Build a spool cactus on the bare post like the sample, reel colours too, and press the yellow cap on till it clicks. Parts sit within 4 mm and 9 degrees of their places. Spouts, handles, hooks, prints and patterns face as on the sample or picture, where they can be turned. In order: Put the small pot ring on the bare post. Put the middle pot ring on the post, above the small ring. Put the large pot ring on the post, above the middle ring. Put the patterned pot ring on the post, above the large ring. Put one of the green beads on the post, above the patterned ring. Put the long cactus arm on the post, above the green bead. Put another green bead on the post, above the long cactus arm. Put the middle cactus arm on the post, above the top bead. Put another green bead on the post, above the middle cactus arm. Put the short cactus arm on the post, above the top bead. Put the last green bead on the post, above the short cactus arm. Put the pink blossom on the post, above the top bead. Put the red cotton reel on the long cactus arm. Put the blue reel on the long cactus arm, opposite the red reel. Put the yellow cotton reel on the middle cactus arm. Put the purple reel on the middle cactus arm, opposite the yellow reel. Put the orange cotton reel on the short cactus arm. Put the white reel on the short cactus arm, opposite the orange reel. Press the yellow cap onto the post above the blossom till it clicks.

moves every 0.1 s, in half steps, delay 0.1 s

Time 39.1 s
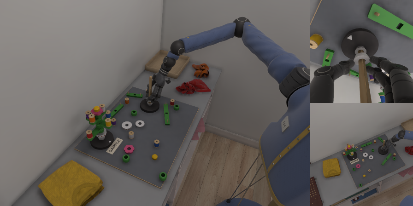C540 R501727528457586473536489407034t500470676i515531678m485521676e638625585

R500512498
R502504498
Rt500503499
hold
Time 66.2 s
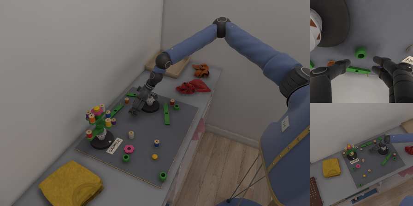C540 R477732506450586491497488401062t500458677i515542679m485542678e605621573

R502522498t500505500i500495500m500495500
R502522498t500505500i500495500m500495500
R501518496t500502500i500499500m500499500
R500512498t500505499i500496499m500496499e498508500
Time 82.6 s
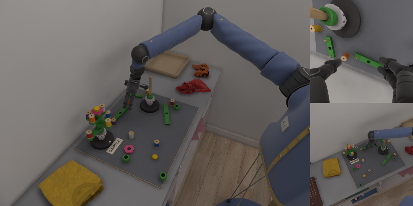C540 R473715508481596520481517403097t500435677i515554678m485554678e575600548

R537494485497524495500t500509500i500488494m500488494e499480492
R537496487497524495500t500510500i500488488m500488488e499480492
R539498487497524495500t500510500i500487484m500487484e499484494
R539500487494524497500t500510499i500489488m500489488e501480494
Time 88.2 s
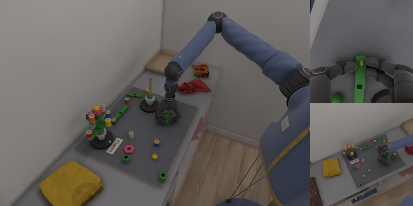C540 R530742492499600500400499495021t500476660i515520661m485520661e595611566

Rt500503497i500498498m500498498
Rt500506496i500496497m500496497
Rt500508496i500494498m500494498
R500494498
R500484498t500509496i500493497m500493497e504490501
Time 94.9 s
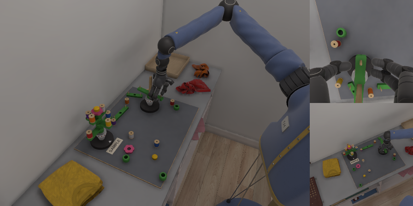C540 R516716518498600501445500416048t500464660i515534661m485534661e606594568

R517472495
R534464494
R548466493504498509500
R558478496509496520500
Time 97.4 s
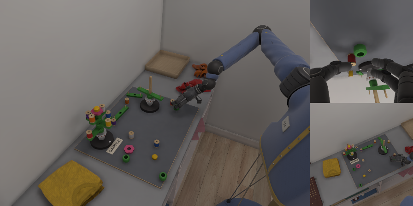C540 R544732525434573517459484410048t500465658i515535660m485535661e676636589

R501512496
R501522496
R501528496
R502528498
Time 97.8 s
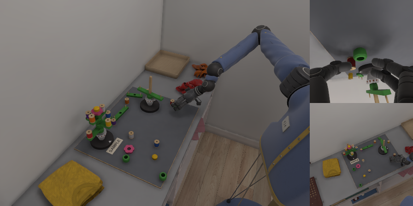C540 R544736525434574517459484410048t500465658i515535660m485535661e674636589

R502524498
R503514496
R503508496
R500502498
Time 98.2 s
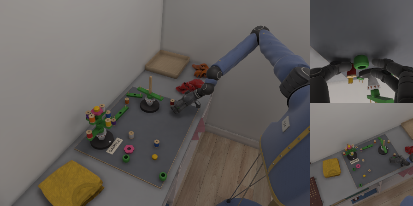C540 R544741525434573517459484410048t500465658i515535660m485535661e673637589

hold
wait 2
Rt500507500i500492499m500492499
Rt500511500i500488499m500488499
Rt500511501i500488500m500488500
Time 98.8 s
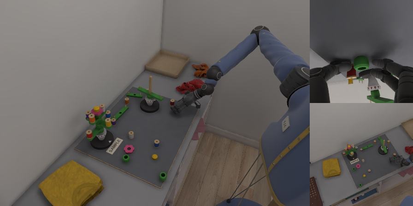C540 R544742525434573517459484410041t500468658i515531660m485531660e673637589

Rt500501500i500501500m500500499
Rt500499499i500500499m500502500
Rt500501498i500498498m500502499
Rt500503498i500496498m500499499
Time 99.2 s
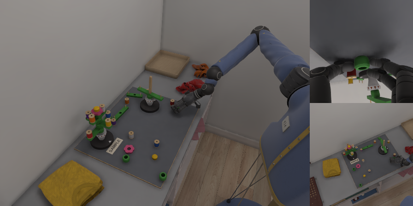C540 R544741525434573517459484410033t500472659i515529661m485526660e673637589

hold
R501490496t500504499i500495499m500497500
R500478498m500497500
R496462499
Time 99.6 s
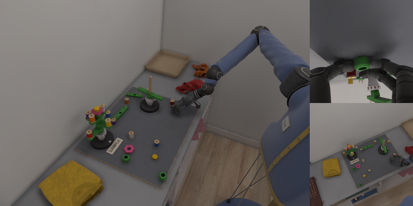C540 R544741525434573517459484410031t500473658i515528660m485525659e673637589

R488442498i500494498
R478424498500496500500t500504499m500499500
R467408500500492500500
R461402501500492498500i500493498m500499500
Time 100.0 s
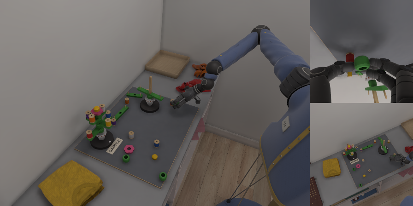C540 R540728525434573515462484409029t500474658i515528660m485523659e674635589

R457400500500490498500
R453402501500490500500
R451400503502490500500
R453402501502490500500
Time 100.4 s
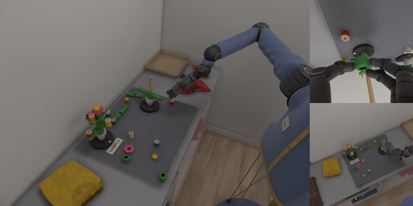C540 R532709526433574510468483407029t500474658i515527661m485522659e670631589

R455402500500488500500
R453404503500490500500
R447406502500490500500
R435422502500490500500
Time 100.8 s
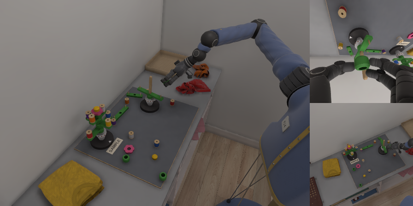C540 R521689527433574505475484404028t500474658i515527661m485522659e664626589

R424442504502490500500
R424466504502492502500
R436492502500494502500e464488495
R457506500e474490495
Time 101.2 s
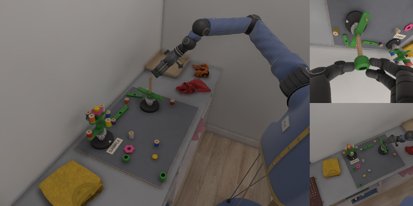C540 R505676528433574500483484403028t500474658i515527661m485522659e653620587

R480512498e488500498
R496510497
R502504498
R502500498
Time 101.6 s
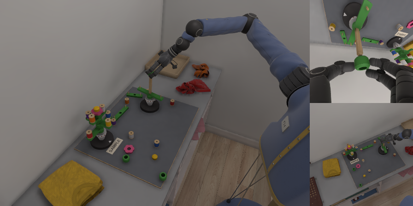C540 R499679528432574499484484403028t500474658i515527661m485522659e648618586

hold
hold
hold
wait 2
R502500498498500500500
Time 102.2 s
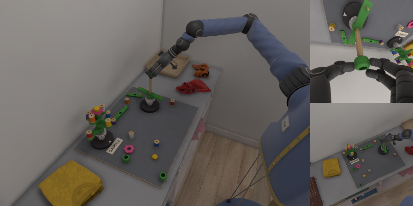C540 R499679528432573499484484403028t500474658i515527661m485522659e648618586

R502504498494500501500
R502506498
R502508498
R502510498
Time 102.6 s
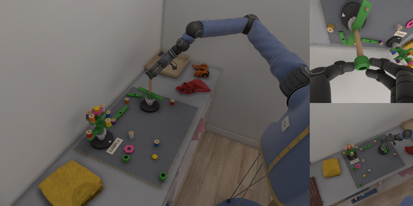C540 R499681528432573497484481403028t500474658i515527661m485522659e650620587

R500512498t500504499i500492497m500499500
R501518496
R503526496
R502540498
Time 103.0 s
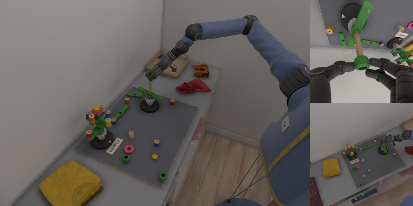C540 R499686528432573497484481403028t500474658i515527661m485521659e650621587

R502556498
R502566498
R502570498
R503562496e504512501
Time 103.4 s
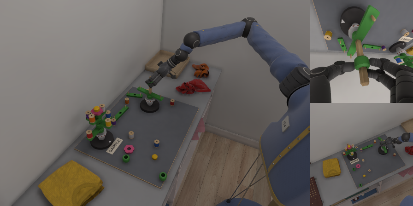C540 R499698528432573497484481403028t500474658i515527661m485521659e650625587

R503554496
R503542496
R502534498
R502522498
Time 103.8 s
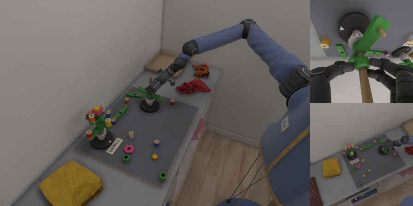C540 R499711528432573497484481403028t500474658i515527661m485521659e649627587

R502512498
hold
R501498496
R501498496
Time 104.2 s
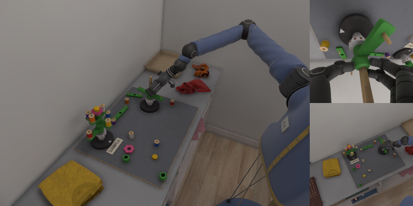C540 R499713528432573497484481403028t500474658i515527661m485521659e649628587

hold
Rt500503499i500494497
Rt500501500i500498499
Rt500499500i500501500m500501500
Rt500498500i500502500m500502500
Rt500496500i500503500m500504500
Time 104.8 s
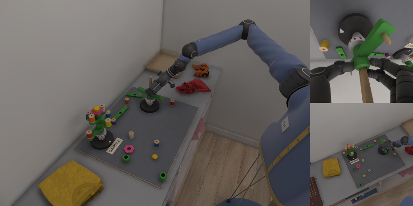C540 R499713528432573497484481403030t500473659i515529661m485521659e649628587

Rt500495500i500504500m500505500
Rt500493500i500506500m500510501
Rt500495500i500503500m500509501
hold
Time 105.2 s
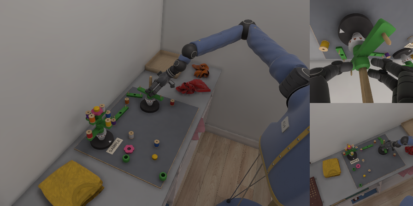C540 R499713528432573497484481403044t500466659i515534661m485530659e649628587

Ri500500499
R502494498
R499484496
R495472495
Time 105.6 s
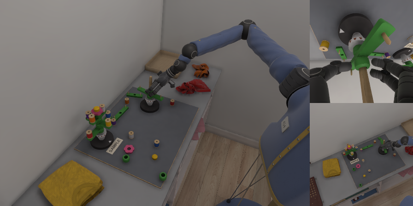C540 R499712528432573497484481403046t500465659i515534660m485533660e649628587

R482458488500498498500
R470448484501494496500
R463450481502482490500
R460458484503474484500
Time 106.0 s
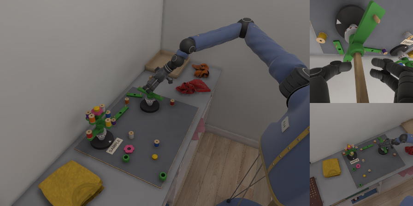C540 R493703526435575493489482402046t500465659i515534660m485533660e642624586

R457464482503468482500
R455470481505468483500e427462478
R453480481505468483500e418460473
R449486478507468483500
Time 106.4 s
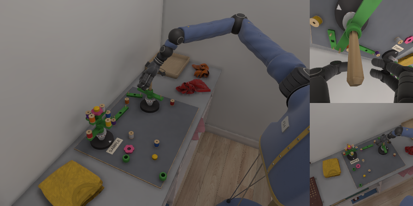C540 R485698522446583482508485402046t500465659i515534660m485533660e631618583

R449496478507468483500
R449502478509468483500
R453512477511468486500
R458518476511470486500
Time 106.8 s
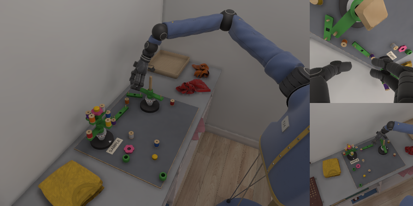C540 R472699517465590476534488407046t500465659i515534660m485533660e606609572

R464526477513470486500
R466530477513468486500e408480438
R471536478512468488500
R473538479514468488500
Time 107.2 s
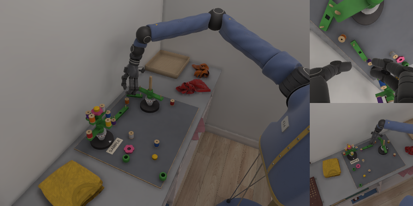C540 R465707513480595477554491416046t500465659i515534660m485533660e588605559

R477542480516468489500
R480542478516468489500
R482544478518468491500
R481544480518468493500
